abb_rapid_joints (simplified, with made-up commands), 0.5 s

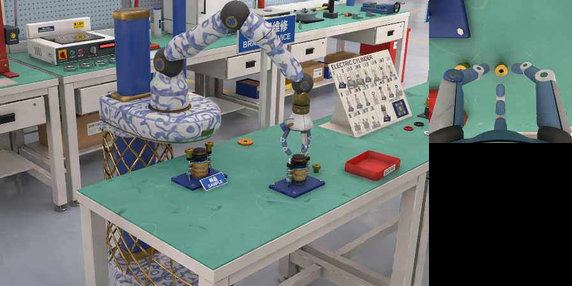R joints -10 50 26 97 -31 40 -99, 488 234 53, 0 -1 -100, -88 48 0, 45, tips 0 -31 146, 26 15 146, -27 15 146. Torso joints 579. Base. Camera 1772 -1375 848, -68 64 -35, 68 73 1
MoveAbsJ [-10.0,49.7,25.7,97.5,-31.0,40.4,-99.0], v10, fine, tool0;
g_MoveTo 45.4;
Set_thumb [0.0,-30.8,146.4];
Set_index [26.4,15.3,146.3];
Set_middle [-26.7,15.5,146.2];
Set_torso [578.7];
Set_base [0.0,0.0,0.0];

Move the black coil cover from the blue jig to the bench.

MoveAbsJ [-1.4,42.6,27.2,92.4,-23.8,50.9,-99.7], v300, fine, tool0;
g_MoveTo 55.1;
Set_thumb [0.0,-35.6,146.4];
Set_index [30.8,17.8,146.3];
Set_middle [-31.1,17.9,146.1];
